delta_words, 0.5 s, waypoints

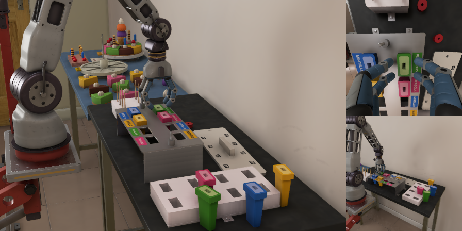R -57 570 1664, 0 100 0, 95 0 32, 44, tips 18 -30 147, 18 30 147, -18 29 147, -18 -30 147. Camera 698, 0 35 94, 100 1 0

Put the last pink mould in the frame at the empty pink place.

R right 21 up 26 near 81 close 1t500501500i500500500m500500500r500500500
